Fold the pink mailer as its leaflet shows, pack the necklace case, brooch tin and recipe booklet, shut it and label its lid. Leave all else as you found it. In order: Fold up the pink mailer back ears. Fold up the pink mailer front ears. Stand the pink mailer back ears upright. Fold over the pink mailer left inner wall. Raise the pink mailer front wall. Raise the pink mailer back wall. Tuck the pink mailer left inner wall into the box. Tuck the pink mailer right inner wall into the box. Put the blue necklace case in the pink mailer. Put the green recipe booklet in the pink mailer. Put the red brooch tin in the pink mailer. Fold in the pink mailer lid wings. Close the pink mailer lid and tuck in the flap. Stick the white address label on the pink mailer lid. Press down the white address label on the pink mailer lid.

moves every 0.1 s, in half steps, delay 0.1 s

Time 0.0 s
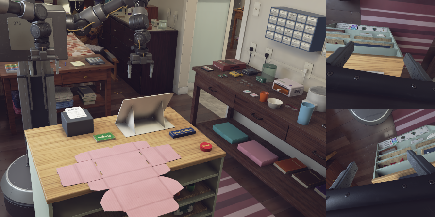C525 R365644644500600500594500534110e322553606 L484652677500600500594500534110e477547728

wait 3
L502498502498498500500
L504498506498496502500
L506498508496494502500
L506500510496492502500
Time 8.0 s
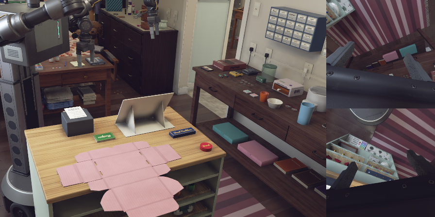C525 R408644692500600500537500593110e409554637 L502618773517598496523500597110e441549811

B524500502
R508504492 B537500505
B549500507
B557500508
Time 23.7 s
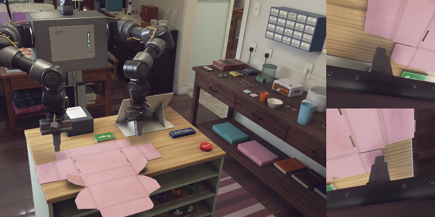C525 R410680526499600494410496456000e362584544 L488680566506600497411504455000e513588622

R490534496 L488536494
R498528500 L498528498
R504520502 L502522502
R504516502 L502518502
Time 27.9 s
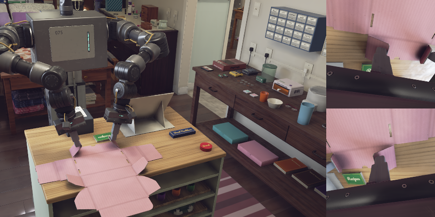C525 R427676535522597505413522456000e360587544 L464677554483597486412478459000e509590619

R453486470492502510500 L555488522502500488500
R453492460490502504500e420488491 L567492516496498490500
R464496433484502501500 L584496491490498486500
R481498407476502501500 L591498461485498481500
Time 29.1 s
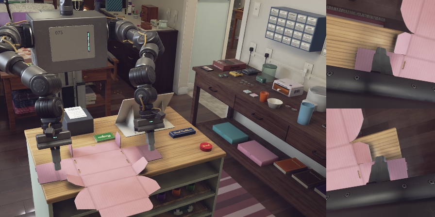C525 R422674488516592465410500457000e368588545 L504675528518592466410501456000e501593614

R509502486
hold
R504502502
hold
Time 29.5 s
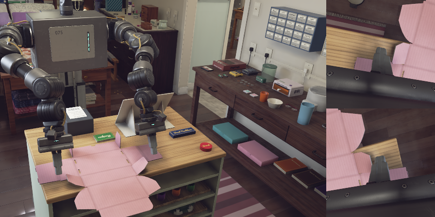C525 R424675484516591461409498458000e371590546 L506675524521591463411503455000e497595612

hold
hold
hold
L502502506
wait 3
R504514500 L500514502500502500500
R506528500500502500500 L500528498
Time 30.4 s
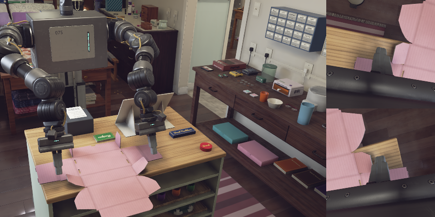C525 R424675484516591461409498458000e371590546 L506675524521591463411503455000e497595612

R516540505 L490542494
R526542509 L480544491
R530530513 L472530493502502500500
R526508511 L476508497500502500500
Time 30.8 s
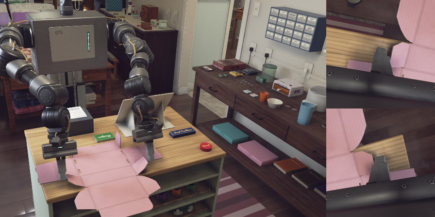C525 R428683485515591461409498459000e376596548 L502683521521591464410503457000e488603609

R522488511502498496500 L480488501498502504500
R524476513504494490500 L482478501496504508500
R531474515506494488500 L478478499494506512500
R535476515506494488500 L474478495494506512500
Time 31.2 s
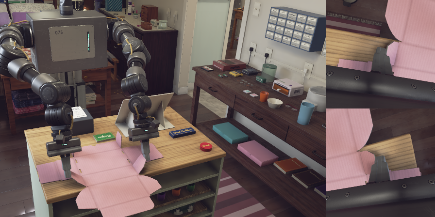C525 R432678488521590463410503457000e375594547 L497678519515591461409498459000e489600609

R541478517506494488500 L468480491495508514500
R543482518506492488500 L462486489495508514500
R545490520507492486500 L458492490495506514500
R549498520507492486500 L456498488493506514500
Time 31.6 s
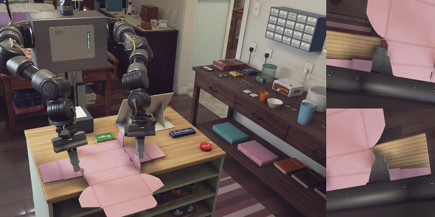C525 R439675491529590467413511453000e375593547 L491675516506590457408489463000e490598609

R549512520507494486500 L458512488493508514500
R547522520506494488500 L460526489494508512500
R541532519504494490500 L464534491494506510500
R532538513504496492500 L468536495496504510500e421534479
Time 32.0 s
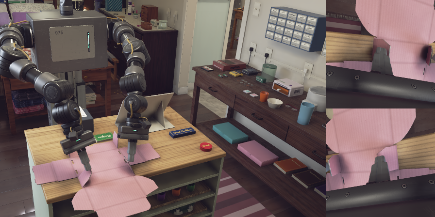C525 R448677495539588473416522450000e377596548 L482678511496588453408479468000e487601608

R522538509504496492500 L478538503498504508500e427534485
R518536507 L486534504e429530487
R510530504 L494528508498500502500e440526490
R508522502 L498520510e446520490
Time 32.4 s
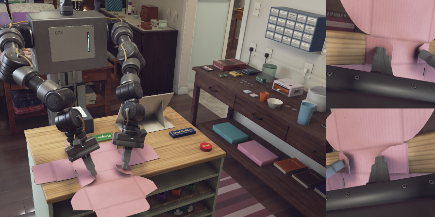C525 R452684497544587476419526448000e378602549 L478684509491587452408474471000e482607607

R504512500500500500500 L500514514e452514492
Le456506492
hold
hold
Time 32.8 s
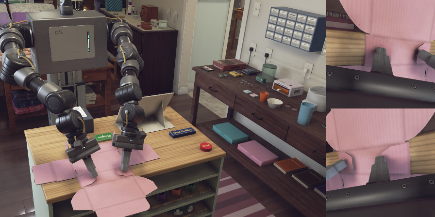C525 R453685497544586475419527448000e379603550 L477686509491587451408474471000e480609607

R502502500 L504498512
R498492498 L506488514
R492476494500502504500 L513472516502498498500
R486464493498504506500 L519464521502498494500
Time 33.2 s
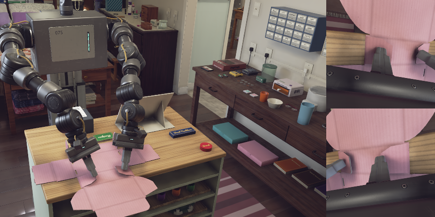C525 R452683496543587475418526449000e378601549 L479683509492587452408474470000e483606608

R478460491496504508500 L527462525504496492500e476468491
R470464487494504510500 L537466529506496490500e472474491
R461470479494506512500 L541474529506494488500
R455480480496508512500 L545482530506494488500
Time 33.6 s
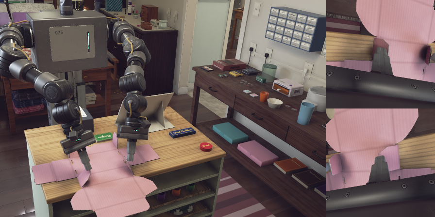C525 R447675494538588471416520450000e376596548 L484676512498589454408481467000e488600609

R444492488506516506500 L541490531506496492500
R436500500516526495500 L537498533504498496500
R442502514528540491500 L537502537504498496500
R461504529538552489500e429504485 L540504545504498496500
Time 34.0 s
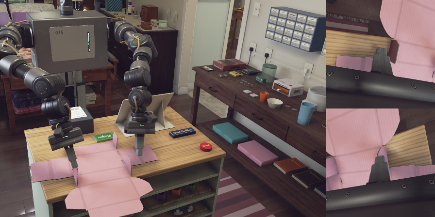C525 R433673493532591473408523468000e366592545 L493673518505590456408487464000e497595612

R481504541544560490500e452510488 L546504556504498496500
R494504546544564490500e456516490 L552504566506496496500
R502504548544564492500 L549504570508496494500
R504506544544564492500 L543506573510496494500
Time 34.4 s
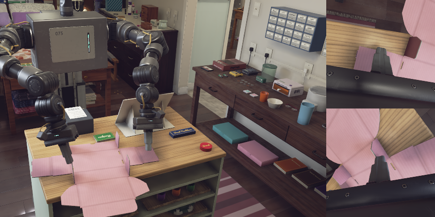C525 R430673502531594488407533519000e363594544 L502674531509591460408492461000e510591620

R511506538544564494500 L541506571510496492500
R521510533544566498500 L540508567508496494500
R535510527542564502500 L536508559508496494500
R541514523542562504500 L534506553506496496500
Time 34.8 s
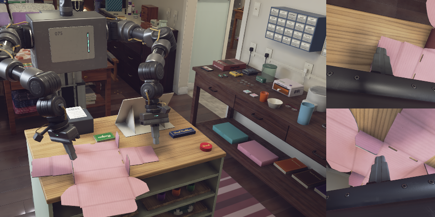C525 R433674508531595503429521567000e371598546 L510674544515593466409499458000e519588627

R541512517536554505500e553508518 L525504541506498496500
R532512513528544503500e543506516 L521506533
R524506507518530501500e522506509 L513504522504498498500
R514506505512518502500e504506502 L508504514
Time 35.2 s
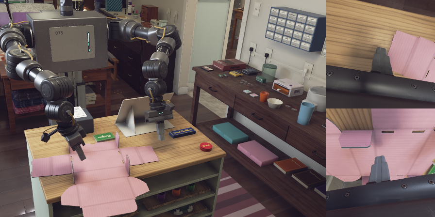C525 R440676511531594513454503589000e386599552 L514674551518593468410503457000e523586630

R508506502506508502500e486504493
hold
hold
hold
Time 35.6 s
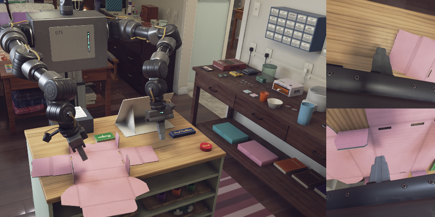C525 R441676511531594515457500590000e388599554 L514674552518593469410503456000e523587631

hold
hold
hold
L504504500
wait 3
R498510504500504500500 L500512496500504500500
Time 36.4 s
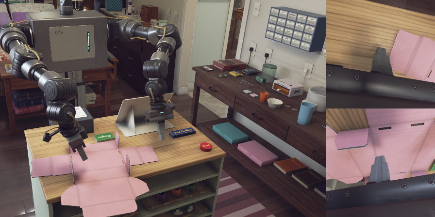C525 R441676511531594514457500590000e388599553 L514675552518593469410503456000e523587631

R490518508500508500500 L498526488500508500500
R478528513500512502500 L491542478500514500500
R473536517500516500500e382528456 L489552470500518500500
R477536517500516500500e395532466 L491550476500516500500
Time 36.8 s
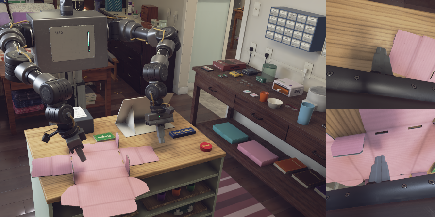C525 R439679513532594513462500592000e380601550 L513679549517593468408503461000e521590629

R484530513502512500500e421526481 L496540488
R494526508 L500528498
R500522504 L502520500
R502520502 L496514498500502500500
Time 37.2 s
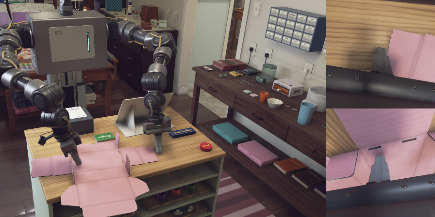C525 R434685515533594510470500595000e370606546 L511687546515593467405503468000e518596626

R502516500 L488508496
R500518502 L482508495
R500524506 L484506495
R500528508 L488502494
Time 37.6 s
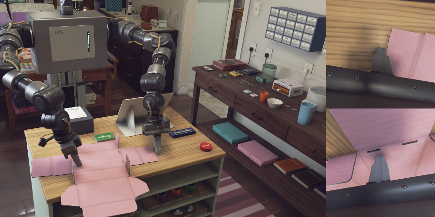C525 R435687516533594510470500595000e370607546 L510688546515593467405504468000e517596625

R498532508 L494494496
R498534508 L494486496498502506500
L492478494496504510500
L488472492495506518500
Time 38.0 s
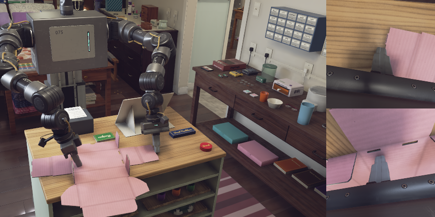C525 R435687516534594509470502595000e369607546 L509685546514593466405503469000e518595626

L482466489493510524500
L471464485491512528500
L469464485493512526500
L492476492497506514500
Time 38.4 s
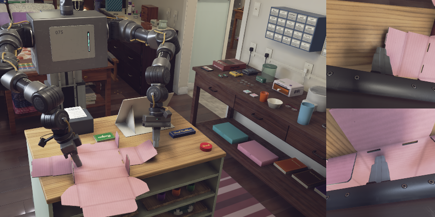C525 R435687516534594509470502595000e368607546 L506679545500593462404489474000e523592630

L520494503500498500500
R498534508 L540530509504494488500
L544560510505492482500e457506460
L526566503505494486500e452516454
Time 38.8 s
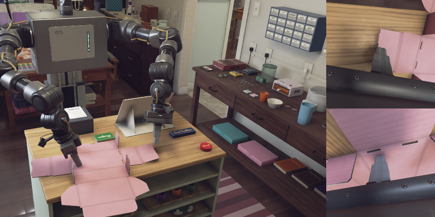C525 R435687516534594509470502595000e368608546 L508676545498592462404488475000e525592632

L504550496e452516458
L486528493500500500500
L480516493498502506500
L482494489497506514500
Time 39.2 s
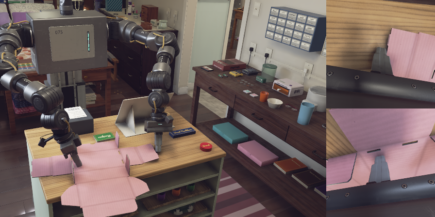C525 R435687516534594509470502595000e368607546 L510686546505593464404494472000e522596628

L482480489495508520500
L474470487493510522500
L465472483493512522500
L457476482493512524500
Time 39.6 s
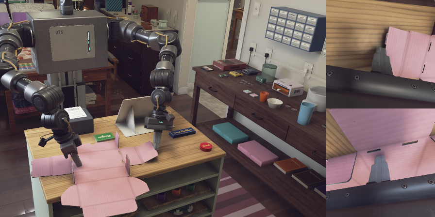C525 R435687516534594509470502595000e369607546 L507681545492591460405482477000e526595633

L451486480495510522500
R498534508 L451504480
L459526481
R498534508 L482538489502500496500
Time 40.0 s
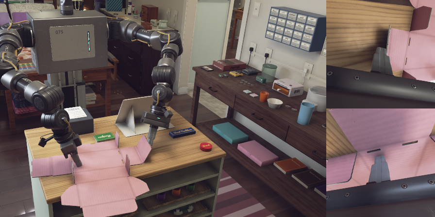C525 R435687516534594509470502595000e368607546 L498678542480589458406471482000e525596632

L494548494504496488500
L496558496505494486500
L490562494508496488500
L494532488504496492500
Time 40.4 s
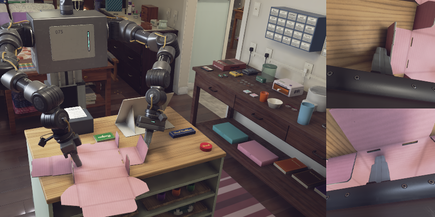C525 R434687516534594509470502595000e368607546 L496686542488591459405478479000e520600628

L492510492
L488506494
L484506493
L488502494502500498500
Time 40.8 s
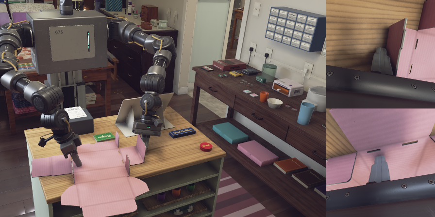C525 R434687516534594509470502595000e368607546 L494687540491591460405481477000e519600626

L490496494
L490490494502502498500
L488484494502500498500
L484474493502500496500
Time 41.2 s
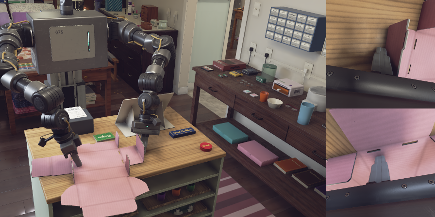C525 R434687516534594509470501595000e369607546 L494686540494592461404484476000e518599625

L480468493502500494500
L474466489504500494500
L470466489504498494500
L466468487504498494500
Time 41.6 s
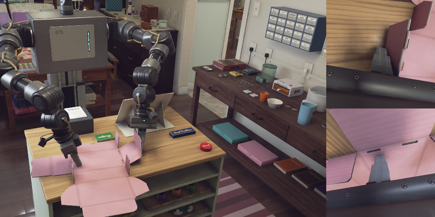C525 R434687516534594509470502595000e369607546 L491677539501593462404490473000e514591622

L463472485504498494500
L461478485502500496500
L463486485502500498500
L472494489
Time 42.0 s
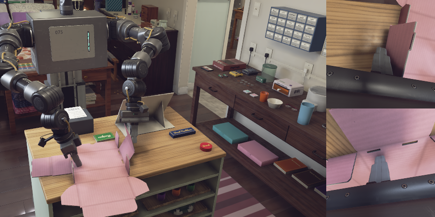C525 R434687516534594509470502595000e368607546 L484671537505593464404494472000e509587619

L480498491
L490502494500500500500
hold
L504504498
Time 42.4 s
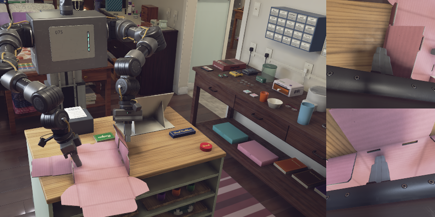C525 R434687516534594509470501595000e368607546 L478670536506593464404495472000e505586617

hold
hold
hold
hold
L506508494
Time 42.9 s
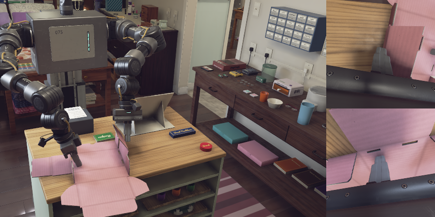C525 R434687516534594509470501595000e368607546 L478669536506593464404495472000e505586617

hold
hold
hold
L514508501
L526506509e469486485
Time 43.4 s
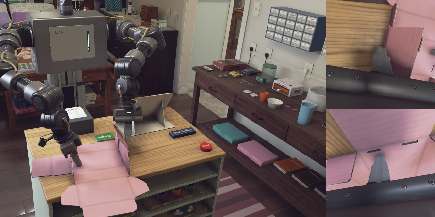C525 R434687516534594509470502595000e369607546 L479669535506593464404495472000e505587617

L547500518500498502500e488484494
L561486528500494504500
L557458540502486510500
L536434545505476516500
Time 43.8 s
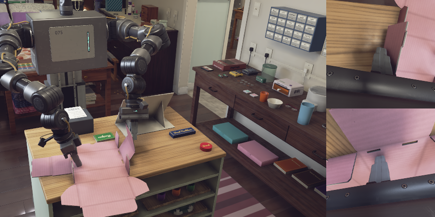C525 R434687516534594509470501595000e368608546 L488667540506593464405494469000e514583623

L489428540507462526500
L443442530507450532500
L414472515511442536500
L404502503513438536540
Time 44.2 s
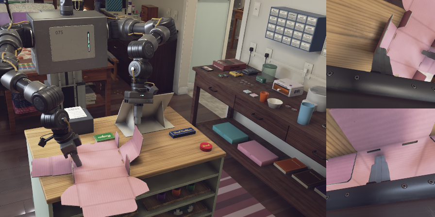C525 R434687516534594509470502595000e368608546 L485653548499594467417481447000e518577628

L402526496515436537540
L404536493517434537540
L410544491519436535540
L410552491521436533540
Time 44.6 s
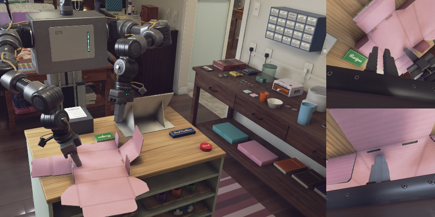C525 R434687516534594509470501595000e368608546 L462656548487596474462471412028e509586619

L408562491521436533540
L410572491523436531540
L418580493523442527532e394558454
L428586497521448523500e398558460
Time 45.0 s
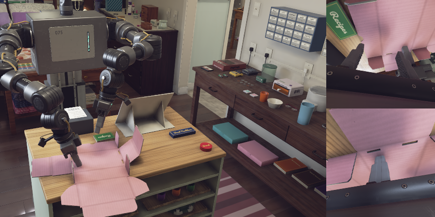C525 R434687516534594509470501595000e368608546 L445666547477595480505481402078e501596614

L456584498513466516500e415552469
L486574499506486508500
L502556498
L506540498
